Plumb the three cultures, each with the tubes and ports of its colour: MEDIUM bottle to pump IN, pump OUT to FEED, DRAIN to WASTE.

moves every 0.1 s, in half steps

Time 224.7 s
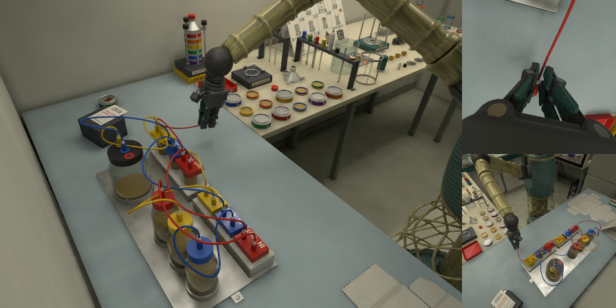C538 R482661500478597511461481590011e591554542

R505418444519530546500
R506418436518528548500
R505416431517524550500e537408383
R506412425517518550500e537422383
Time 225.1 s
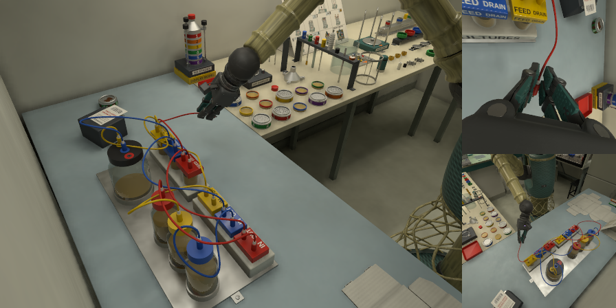C538 R483643486449581530490460591011e599530519

R506410419517514550500e540428365
R504404413515510549500e541438361
R499404408514504546500e540454376
R490408410511496543500
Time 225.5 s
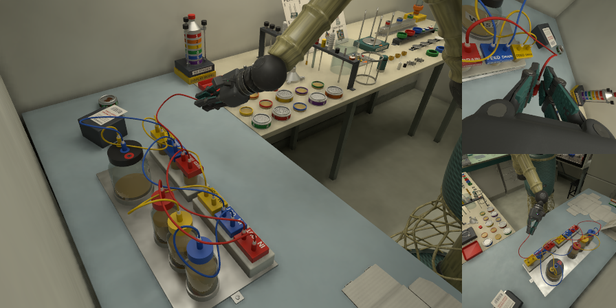C538 R483622467427555540510450586011e608517491

R477414410508488540500
R462418410503482536500
R447426409498476533500
R431440413493470529500
